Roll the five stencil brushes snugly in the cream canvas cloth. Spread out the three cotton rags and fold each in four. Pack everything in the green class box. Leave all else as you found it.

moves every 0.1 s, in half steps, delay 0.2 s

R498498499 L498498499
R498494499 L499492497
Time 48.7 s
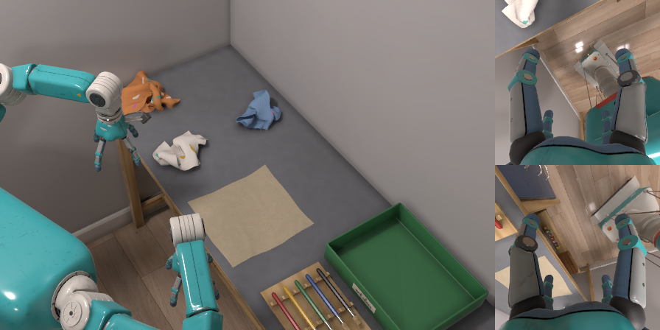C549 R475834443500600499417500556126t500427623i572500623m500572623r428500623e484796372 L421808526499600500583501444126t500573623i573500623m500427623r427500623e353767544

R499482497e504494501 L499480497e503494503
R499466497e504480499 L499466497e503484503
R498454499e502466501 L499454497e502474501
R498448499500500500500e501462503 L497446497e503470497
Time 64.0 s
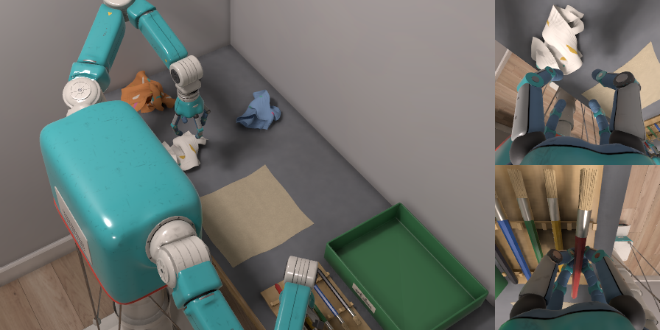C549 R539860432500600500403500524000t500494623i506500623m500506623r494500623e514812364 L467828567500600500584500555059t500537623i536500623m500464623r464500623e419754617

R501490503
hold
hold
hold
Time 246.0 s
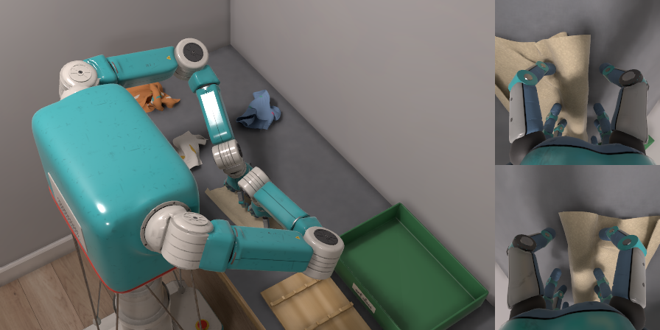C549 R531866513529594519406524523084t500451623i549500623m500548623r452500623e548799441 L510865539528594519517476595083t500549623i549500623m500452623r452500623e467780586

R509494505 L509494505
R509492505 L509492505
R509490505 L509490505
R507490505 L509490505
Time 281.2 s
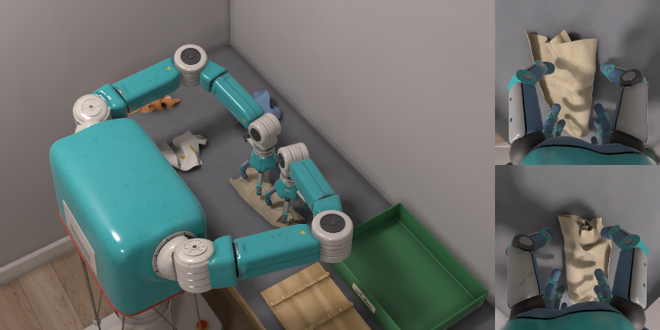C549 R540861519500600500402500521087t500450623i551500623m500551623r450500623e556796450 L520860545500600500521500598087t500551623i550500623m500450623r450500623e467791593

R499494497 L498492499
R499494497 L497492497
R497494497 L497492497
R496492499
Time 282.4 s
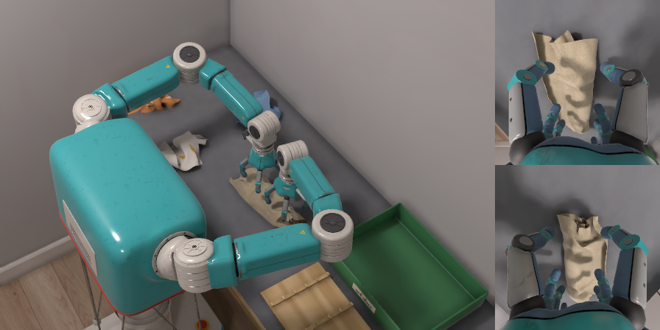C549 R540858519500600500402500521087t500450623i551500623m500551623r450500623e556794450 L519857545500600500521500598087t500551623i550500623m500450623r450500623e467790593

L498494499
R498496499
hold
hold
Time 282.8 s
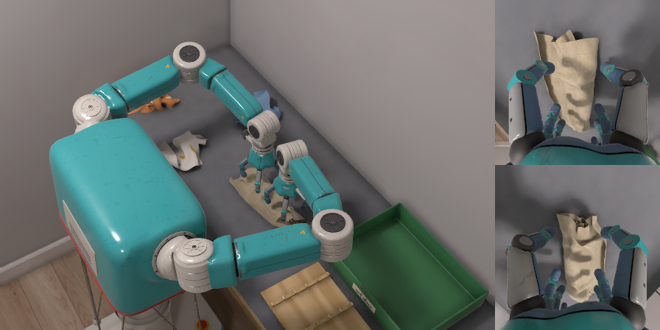C549 R539857519500600500402500521087t500450623i551500623m500551623r450500623e556794449 L519857545500600500521500598087t500551623i550500623m500450623r450500623e467789593

R496498499507496492500t500495500i505500501m500505500r495500500 L496498499508500490500t500505500i505500500m500495500r495500500
R494498500515492482500t500493500i507500501m500507500r493500500 L492500497513500481500t500507500i507500500m500492500r493500500
R492498499519490477500i506500500 L489498496517500476500e492470504
R493500502519490475500 L486500497517500474500i504500500
R493502502520490473500 L488500498518500472500
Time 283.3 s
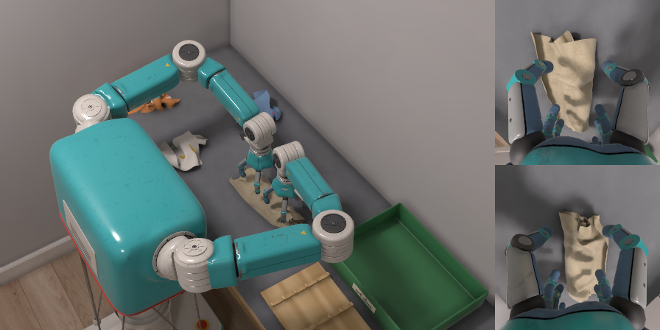C549 R539857519506600505402505518095t500446624i555500624m500554624r446500624e556793448 L519857545507600504521494598095t500555624i554500623m500446624r446500624e466787593

R491504501522490474500 L488504498518500472500
R491502501521490476500e500500494 L489502496518500472500
R492504499520490477500e499502496 L489506496517500474500
R494512500515492482500 L492514497513500481500
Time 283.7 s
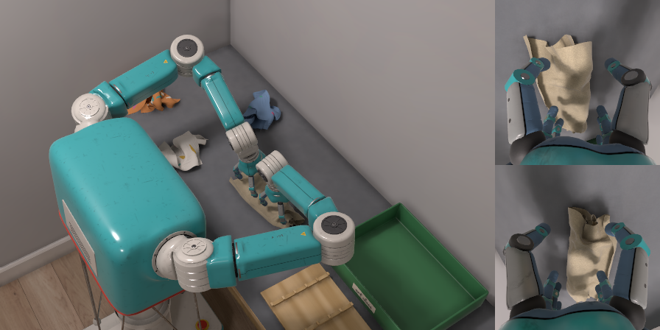C549 R538858520524595521403522512101t500443623i558500623m500557623r443500624e556793446 L517857545526595517518477596102t500557624i557500623m500442623r443500623e466782593

R496524499508496490500 L494524498506500489500
R499522502 L498524499
R497518501 L498518499
R498510499 L498508499
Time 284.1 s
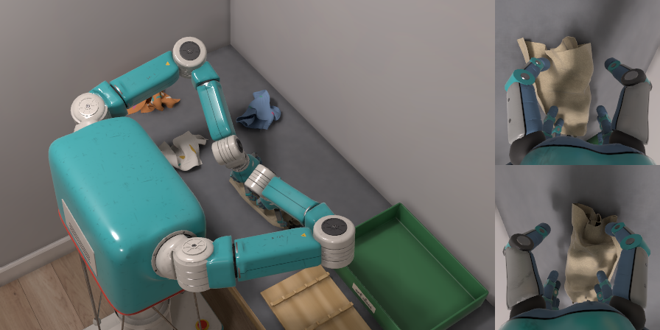C549 R537861520535588532406533510101t500443623i558500623m500557623r443500623e557795445 L516861545540588526514467593102t500557624i558500623m500442623r443500623e467783590

hold
R498504499502500501500 L499504497500500500500
hold
hold
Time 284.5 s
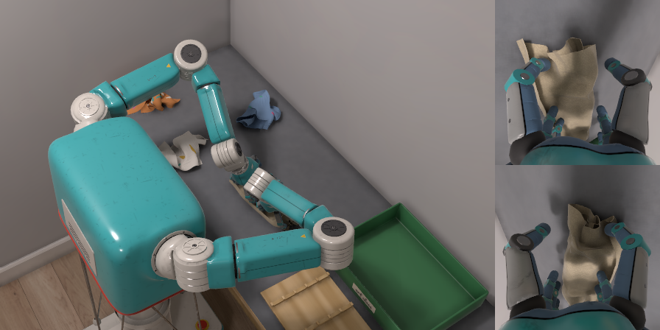C549 R537863520535588532406534509101t500443623i557500623m500557623r443500623e556797446 L515863545540588526514466593102t500557624i557500623m500442623r443500623e468785590

hold
R497504497502504501500 Li502500501
R496502494502506501500 L495502496
R494504492501508503500 L493502495
R493502491499508502500i503500501 L493504495i503500500
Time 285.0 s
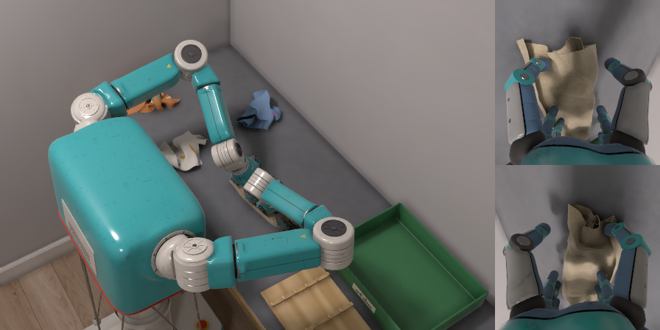C549 R537863520536588532407535510101t500443623i557500623m500557623r443500623e557797446 L515863545540588526514466593101t500557624i557500623m500443623r443500623e468785590

R493502491500508500500i504500500m500502499 L493504495i504500499
R493502491502508501500i506500500 L493504495i505500499
R493502491502510501500 L491502495i506500499
R493502489500510500500i508500500m500501500 L491502495m500498499
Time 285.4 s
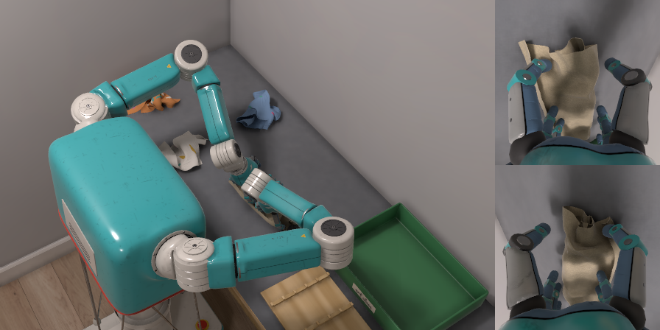C549 R537863519537588530407534515100t500443623i554500624m500557623r443500623e556797447 L515863544540588526514466593101t500557624i555500624m500443623r443500623e468785590

R493502491499508502500i509500499m500499501 L493502495i507500499
R493504489499508502500i510500499 L493502495i508500499
R493504489500508500500i511500498m500499500 L491502495
R493504491500508500500 L491502495i509500499
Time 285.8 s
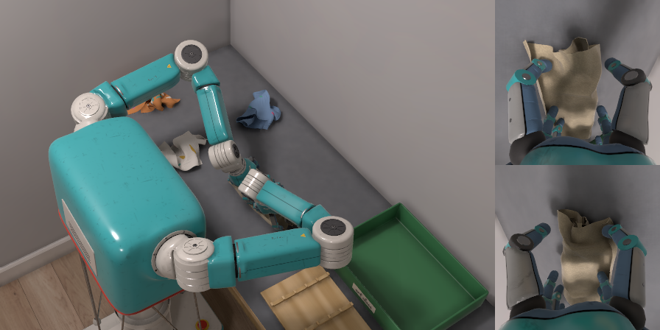C549 R536863518539588528408534521102t500443623i554500624m500559623r443500623e556798447 L514863543540588526514466593102t500557624i555500623m500442623r443500623e468785590

R493504491499508502500i512500498 L491502495m500500501
R493504489501510503500i512500498 L493502495i510500499
R493504489502510501500 L493502495
R493504489500508500500i512500498e501500504 L493502495i511500498
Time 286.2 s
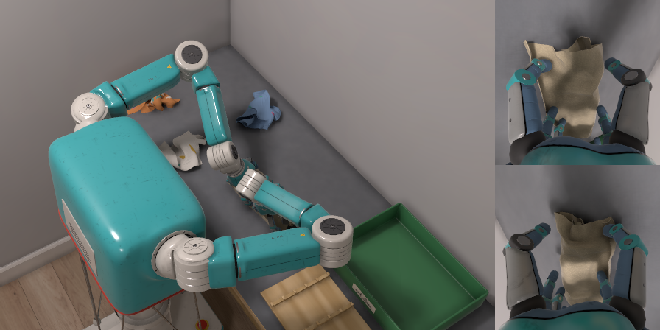C549 R535863516541588525410535526101t500443623i555500624m500557623r443500623e556799448 L512863543540588526514466593102t500557624i555500623m500442623r443500623e468785590

Ri513500497
hold
Ri514500497
Li510500498
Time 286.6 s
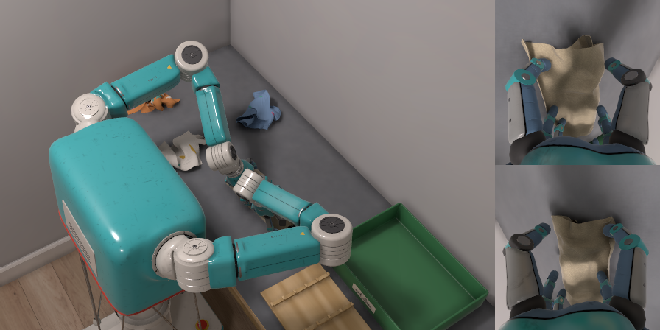C549 R534863515542587524411535530101t500443623i556500623m500557623r443500623e556798449 L512863542540588526514466593101t500557624i557500623m500443624r443500623e468785589

L496504499m500500499
hold
R497500497t500505500i498500500m500494500r504500500 L496500499t500495500i498500500m500504500r504500500
R497492497i495500501 L498492499i495500500m500505500
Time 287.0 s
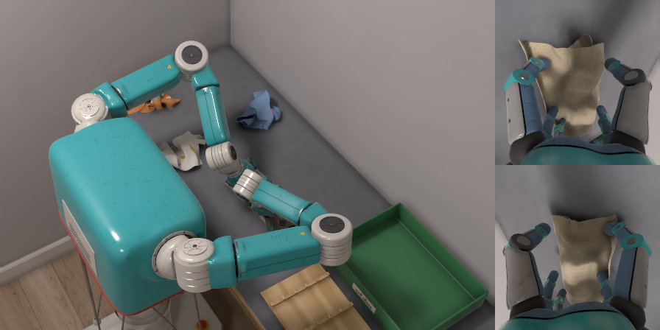C549 R534863515542587524411535530101t500443623i558500623m500557623r443500623e556798449 L512863542540588526514466593101t500557624i558500623m500443623r443500623e468785589

R501482498501500504500i494500501r504500500 L501482503497498501500i495500500m500506500e496486501
R507474505494500511500i494500500m500495500r504500499 L506474506493500508500i494500500m500505500r504500500
R509476510488498517500t500501500i495500500r504500500 L510474508488500517500t500499500i495500500m500504500r504500500
R509484516486496523500t500502500i496500500r504500500 L513482513486500523500t500498500m500503500r504500500
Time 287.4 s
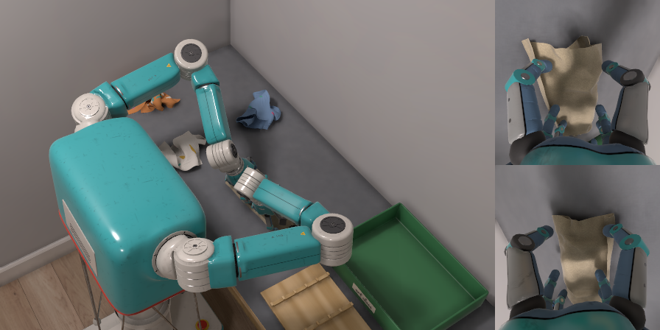C549 R534861515540589523410533530091t500448623i554500623m500552623r447500623e556797449 L512861542538589525514467593092t500553623i553500623m500448623r447500623e468784590

R511488517485496526500t500503500 L514488513485500525500t500497500
R512492515485496526500t500499500m500498500r501500500 L515492512483500526500t500499500r500500499
R510492514485496526500t500503500i493500500m500493500r507500500 L515494512483500526500t500497500i493500500m500507500r506500500
R510494514483496526500t500499500i499500500m500499500r501500500 L515494512483500526500t500501500i499500500m500501500r501500500
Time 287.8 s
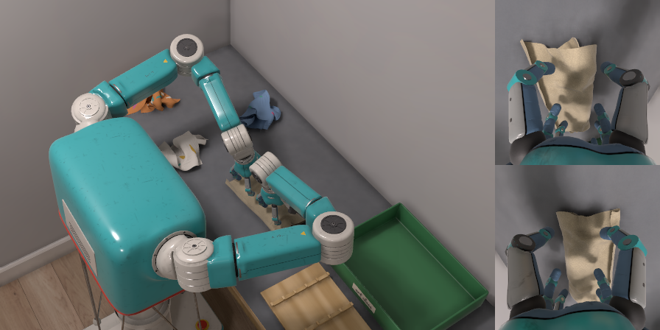C549 R536858518523596513405519525086t500450623i550500623m500549623r451500623e556794448 L515858545523596515518480596086t500550623i550500623m500451623r450500623e465782593

R510494514483496524500t500502500m500502500 L513494511483500524500t500499499m500499500
R506496513487496519500 L509496510487500519500t500499500
R504496508494498513500m500502500r498500500 L506496506492500512500
R501496503495500507500 L504496501495500507500
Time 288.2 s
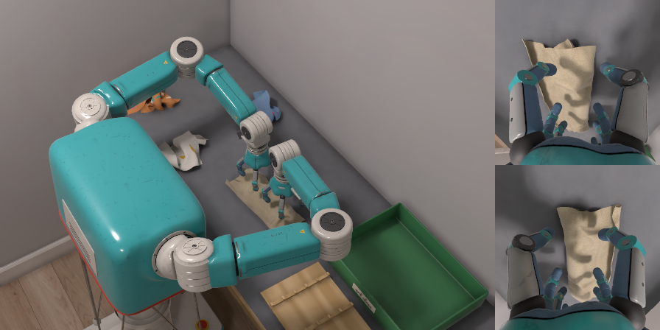C549 R538858521504600502402504521084t500450623i548500623m500547623r453500623e555795451 L517857547504600503520497598084t500550623i548500623m500453623r452500623e465786595

R500496500499500502500
R498498499 L498498499
hold
hold
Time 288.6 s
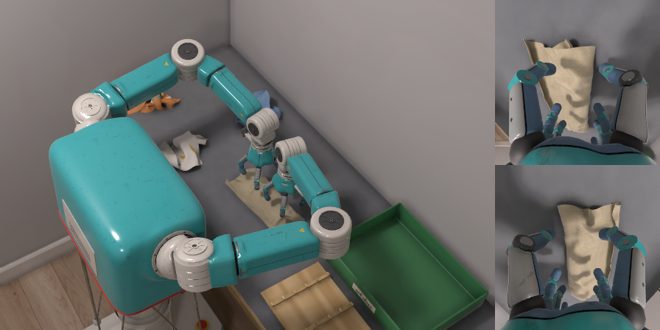C549 R539857522500600500402500521084t500451623i548500623m500548623r451500623e555796452 L518857547499600500520501598083t500549623i548500623m500452623r452500623e465788594

R496498494t500501500i498500500m500498500r501500500 L492498499t500499500i498500500m500502500r502500500
R491498489t500510500i490500500m500490500r510500500 L482498496t500490500i489500500m500510500r510500500
R488498485t500512500i488500500m500488500r512500500 L479498495t500488500i488500500m500512500r512500500
R488498485t500511500i488500500m500488500r512500500 L480498495t500488500i488500500m500512500r512500500
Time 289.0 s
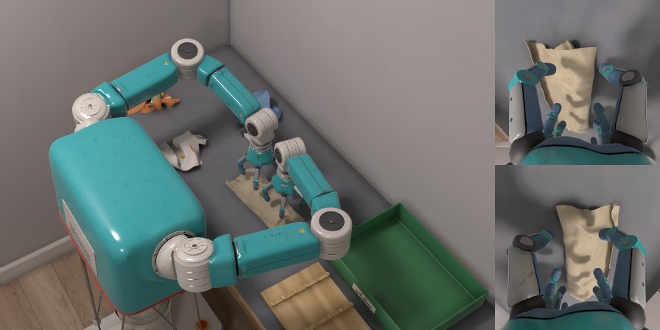C549 R538858521500600500402500521082t500452623i547500623m500547623r452500623e555796452 L517857547500600500520500598082t500548623i547500623m500452623r453500623e465788595

R490498486t500512500i488500500m500488500r512500500 L480498497t500488500i488500500m500512500r512500500
R488498485t500513500i488500500m500488500r512500500 L478498497t500487500i488500500m500512500r512500500
R488498485t500513500i488500500m500488500r512500500 L478498497t500488500i488500500m500512500r512500500
R488498485t500503499i496500499m500496499r504500499 L479498495t500494500i495500500m500505500r506500500
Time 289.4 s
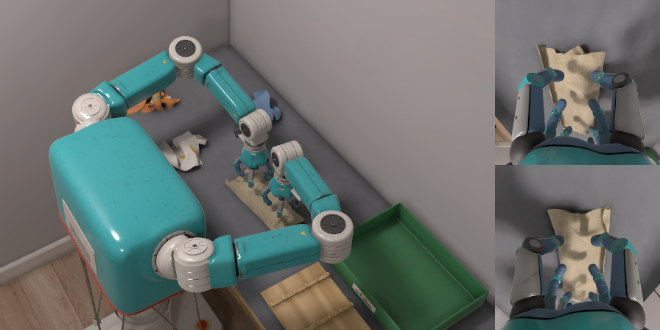C549 R536858518500600500402500521052t500467624i533500623m500533623r466500623e556796450 L513857547500600500520500598051t500532624i533500623m500467623r467500623e464787596

R490500486t500507497i490500497m500491497r510500497 L480500495t500496500i495500500m500505500r506500500
R488500485t500502500i499500500m500499500r501500500 L480500495t500496499i496500499m500504499r504500499
R489498483t500505499i495500499m500495499r505500499 L478498497t500493497i491500497m500509497r509500496
R489498483t500506498i492500497m500492497r508500497 L478498497t500500499i498500500m500502500r501500500
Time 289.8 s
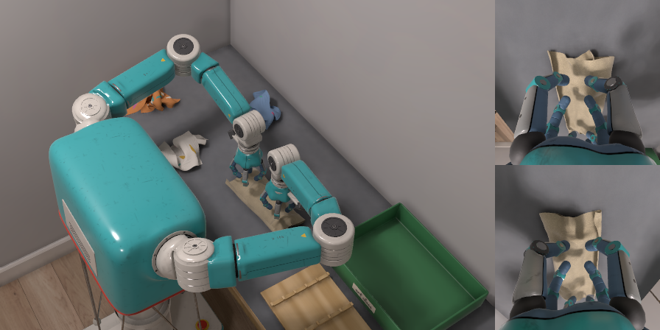C549 R534858515500600500402500521032t500477622i523500622m500523622r477500622e556796448 L508858546500600500520500598034t500523624i524500623m500475623r476500623e462786598

R488498485t500499500i500500501m500501500r500500501 L480498495t500502501
R487500487t500501500i497500500m500498500r503500500 L480498495
R490500486t500497502i504500502m500503503r497500502 L480498495
R490502486t500501500i498500499m500499500r502500499 L480500495
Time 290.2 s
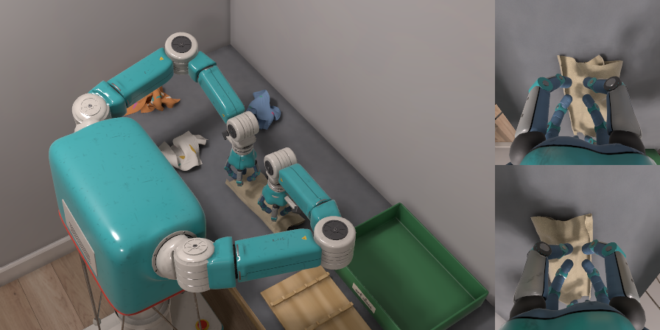C549 R531858512500600500402500521026t500480622i519500622m500520621r480500622e557796446 L504858545500600500520500598029t500521623i521500623m500479623r479500623e461786600

R489504488t500498501i503500501m500502501r498500501 L480502495e496496505
R489506490i502500501m500501501e501498498 L480506495e499494502
R490508492 L485510495
R491510495 L489512494
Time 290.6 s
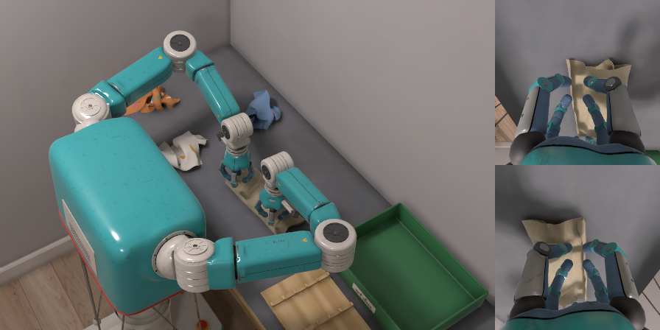C549 R529860509500600500402500521028t500479623i520500622m500521622r480500622e557796444 L500859544500600500520500598030t500522623i521500623m500479623r479500623e460785601

R493512495 L491514495
R493510495 L491512495
R495504496 L493506495
hold
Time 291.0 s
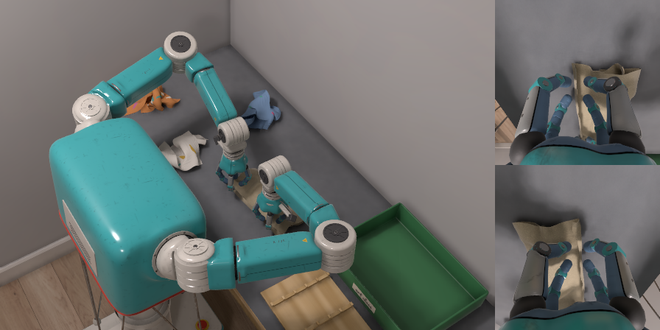C549 R528863508500600500402500521030t500478623i521500623m500522623r479500623e557797444 L498862544500600500520500598030t500522623i521500623m500479623r479500623e460786601

R500498500
L500498500
R498498499
R498504499 L498504499501500498500
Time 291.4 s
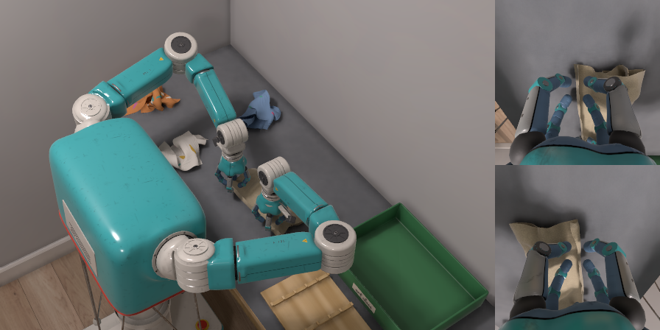C549 R527863508500600500402500521030t500478623i521500623m500522623r479500623e557797444 L498863543500600500520500598030t500522623i521500623m500479623r479500623e460787601

R498510499501500498500 L498510499
R498514499501500496500 L499514497503500499500
R498514499 L499514497503500497500
R498514499503500499500 L498514499
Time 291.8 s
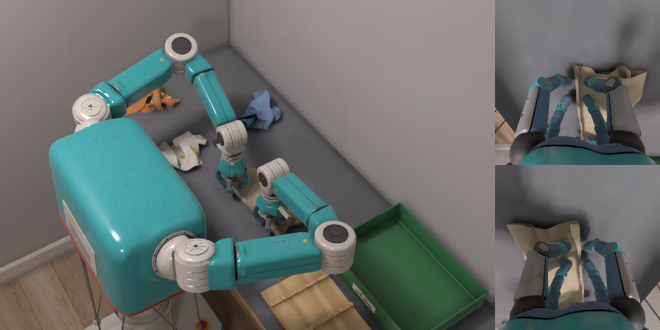C549 R527865508501600500402501521030t500478623i521500623m500522623r479500623e557798444 L498864543500600500520500598030t500522623i521500623m500479623r479500623e460788601

R498512499503500499500 L498512499501500498500
L500506500
hold
hold
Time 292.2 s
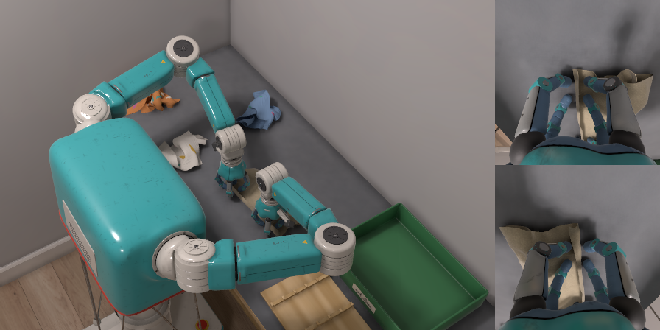C549 R527868508502600502402502521030t500478623i521500623m500522623r479500623e557800444 L498868543502600502520498598030t500522623i521500623m500478623r479500623e461789600

Rt500505500i495500500m500495500r505500500 Lt500494500i496500500m500505500r505500500
hold
Rt500505500m500495500r505500500 Lt500494500i496500500r505500500
Rt500505500i495500500m500494500r505500500 Lt500494500i495500500m500505500r506500500
Rt500505500i495500500m500495500r505500500 Lt500494500m500505500r505500500
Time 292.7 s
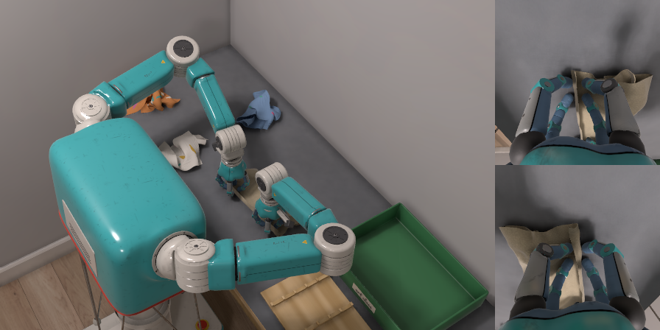C549 R527868508502600502402502521022t500483623i518500623m500518623r482500623e557800444 L498868543502600502520498598022t500517624i518500623m500482623r482500623e461789600

Rt500505500i495500500m500494500r505500500 Lt500494499i495500500m500505500r506500499
Rt500505500i495500500m500494500r505500500 Lt500494499i495500500m500505500r506500499
Rt500505500i495500500m500494500r506500500 Lt500494500i495500500m500505500r506500500
Rt500505500i495500500m500494500r506500500 Lt500495500i495500500m500505500r505500500
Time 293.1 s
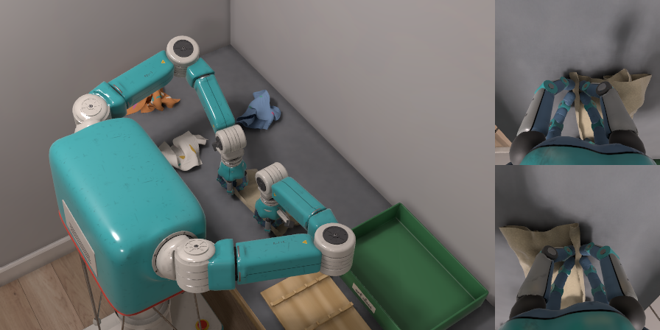C549 R527868508502600502402502521009t500489623i512500623m500512624r488500623e557800444 L498868543502600502520498598008t500510623i513500623m500488623r489500623e461789600

Rt500505500i494500500m500494500r506500500 Lt500495500i495500500m500506500r505500500
Rt500506499i493500499m500492500r507500499 L498500499t500495499i494500499m500506499r507500499
R501502498t500507499i491500500m500491501r509500501 Lt500498499i493500499m500508500r508500501
Rt500503498i495500499m500493499r511500499 Li491500500m500509501r509500501
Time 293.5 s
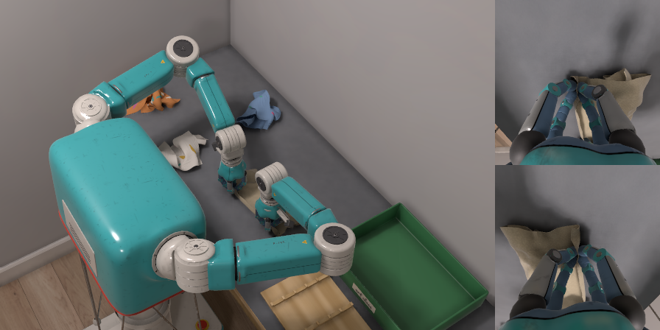C549 R527868508502600502402502521004t500491625i510500625m500509625r491500625e557800444 L498867543502600502520498598003t500507625i511500624m500491625r491500625e461789600

Rt500507497i490500495m500489496r513500496 Lt500495498i492500499m500506497r507500497
Rt500514492i480500487m500478489r522500488 Lt500488494i486500491m500515490r516500489
Rt500519489i472500481m500469482r530500481 Lt500481490i478500484m500523482r525500482
Rt500520487i471500479m500466479r533500478 Lt500479487i473500479m500528478r530500478
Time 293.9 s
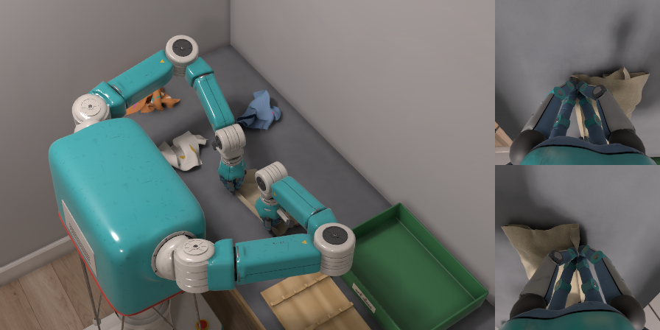C549 R527867508502600502402502520000t500493625i509500626m500507628r492500628e557800444 L498867543503600502520498598002t500508625i508500627m500492627r492500627e461789600

Lm500527480r529500480
Li474500481
hold
hold
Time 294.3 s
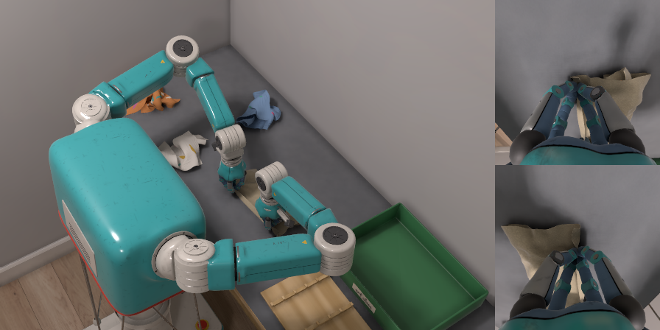C549 R527867508502600502402502520000t500495624i508500625m500506628r493500628e557800444 L498867543503600501520498598000t500505624i508500625m500492625r494500625e461789600

L499504502
R501508498
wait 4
L499506502
hold
hold
hold
R501502498498500499500 L499498502
R501494498 L501492503
R501486498 L501482503501500498500
R499478497501500498500 L502474501
R498472499 L500472500
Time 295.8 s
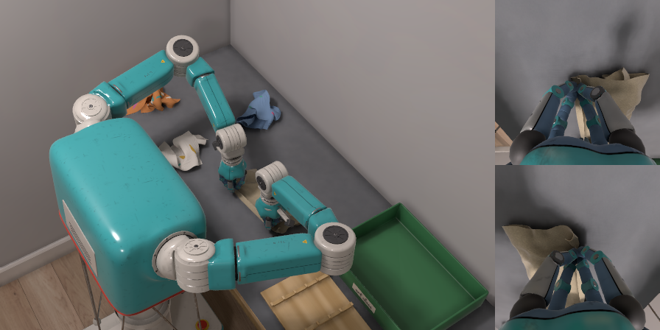C549 R528867508502600502402502520000t500495624i507500625m500506628r493500628e557800444 L498866543502600501520498598000t500505624i508500625m500493625r494500625e461789600

R498472499501500498500 L500474500503500499500
R500472500501500498500 L502472501
R500474500 L502472501501500498500
R500474500501500498500 L503474503501500498500
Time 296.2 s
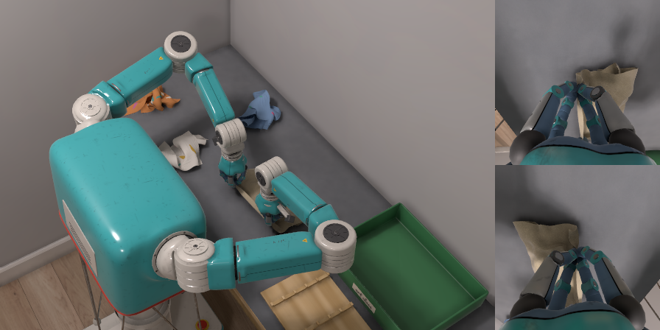C549 R527861508504600502402503520000t500495624i507500625m500506628r493500628e557797444 L498861544504600503520497598000t500505624i508500625m500493625r494500625e460786600

R502474501503500497500 L503474503501500498500
R504472501 L504472501501500498500
R504474501501500498500 L504472501503500497500
R505474504501500498500 L503474503
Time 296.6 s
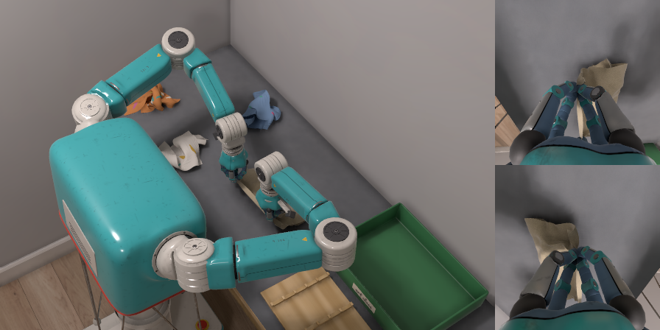C549 R528856509505600504402504521000t500495624i507500625m500506628r493500628e557794443 L499856544505600503520496598000t500505624i507500625m500493625r494500625e459783601

R505474504501500498500 L505474504501500498500
R503474503501500496500 L505474504501500498500
R504474501 L503474503
R504476501501500498500 L504476501501500498500
